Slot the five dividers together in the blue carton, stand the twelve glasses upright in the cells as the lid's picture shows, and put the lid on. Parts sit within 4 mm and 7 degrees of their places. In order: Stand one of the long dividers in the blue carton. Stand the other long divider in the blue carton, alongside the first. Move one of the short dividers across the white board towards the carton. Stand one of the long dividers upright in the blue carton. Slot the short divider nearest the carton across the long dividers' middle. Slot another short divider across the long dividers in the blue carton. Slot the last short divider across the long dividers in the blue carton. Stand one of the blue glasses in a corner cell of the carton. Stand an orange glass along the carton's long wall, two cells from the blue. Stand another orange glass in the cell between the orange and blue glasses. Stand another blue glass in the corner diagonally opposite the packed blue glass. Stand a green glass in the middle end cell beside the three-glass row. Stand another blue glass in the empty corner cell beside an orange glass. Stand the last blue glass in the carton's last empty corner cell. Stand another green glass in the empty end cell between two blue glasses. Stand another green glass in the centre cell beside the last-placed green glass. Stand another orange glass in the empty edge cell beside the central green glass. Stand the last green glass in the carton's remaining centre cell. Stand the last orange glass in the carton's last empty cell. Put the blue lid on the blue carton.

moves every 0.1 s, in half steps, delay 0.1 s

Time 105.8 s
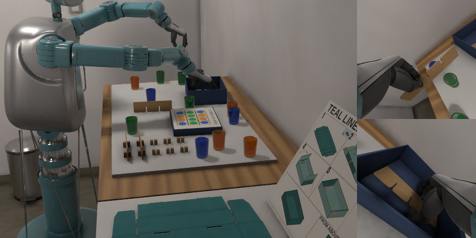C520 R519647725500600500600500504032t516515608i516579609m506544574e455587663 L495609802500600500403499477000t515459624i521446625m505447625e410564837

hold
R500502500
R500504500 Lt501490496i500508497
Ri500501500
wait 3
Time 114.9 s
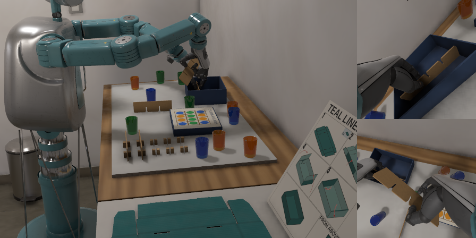C520 R504607684439566545572570496025t517519607i516573608m506545564e450575634 L514637736507600501400507502000t516461624i522446625m505446625e438578790

Lt500502500i500498500m500498500
Lt500502500i500498500m500497500
Lt500505500i500496500m500495500
Lt500504500i500496500m500495500
Li500496500
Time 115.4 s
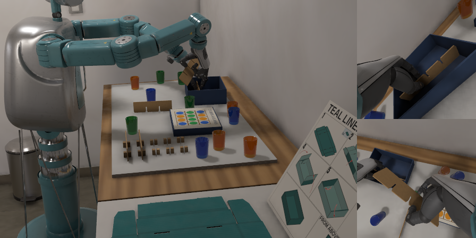C520 R504607684439566545572570496025t517519607i516573608m506545564e450575634 L514637736507600501400507502007t515465624i522442625m505442625e438578790

hold
hold
hold
L500480500
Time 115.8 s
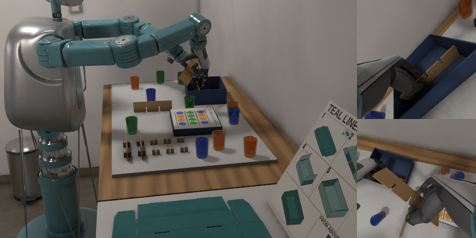C520 R504607684439566545572570496025t517519607i516573608m506545564e450575634 L514637736507600501400507502012t515466624i522439625m504440625e438578790

L500458500
L500440500
L495432497501502498500
L479422484500506491500t500501500e492448514
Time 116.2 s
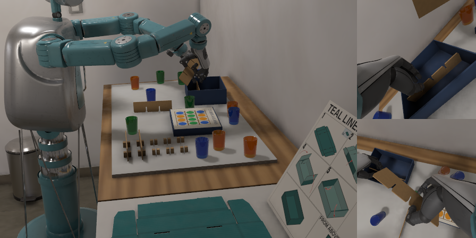C520 R504607684439566545572570496025t517519607i516573608m506545564e450575634 L514626735507600501400507502012t515466624i522439625m504440625e437572791

L459414470502512485500t500504500i500497500m500496500
L444414457500516479500t500505500i500495500m500495500
L438420451499518477500
L434424450499520474500
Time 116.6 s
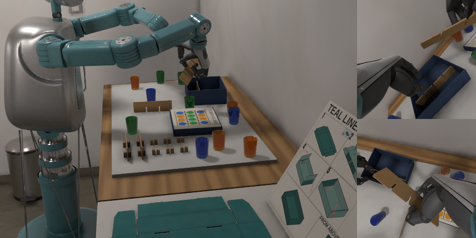C520 R504607684439566545572570496025t517519607i516573608m506545564e450575634 L506610729519598500403519511019t515470624i522436625m504436625e435563795

L435424448497520473500
L441432442495522472500e487462502
L452442439495522472500e492474498
L469460437493524471500e501496489
